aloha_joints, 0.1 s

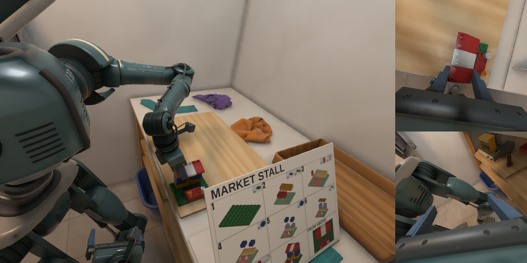R joints 3 38 -43 110 -86 75 -66, 191 -40 781, -48 77 -42, 87 36 -35, 110. L joints 82 35 -97 131 62 -97 -54, 357 127 902, 28 17 -94, 50 -86 0, 47. Torso joints 391. Base. Camera 413 -305 1361, -2 82 -57, 99 8 8
[1.426, 0.613, -1.691, 2.281, 1.079, -1.697, -0.936, 0.42, 0.055, 0.655, -0.757, 1.913, -1.495, 1.315, -1.157, 1.00, 0.391, 0.000, 0.000, 0.000]

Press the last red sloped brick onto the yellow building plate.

[1.426, 0.613, -1.691, 2.281, 1.079, -1.697, -0.936, 0.34, 0.056, 0.655, -0.757, 1.913, -1.495, 1.315, -1.156, 1.00, 0.391, 0.000, 0.000, 0.000]
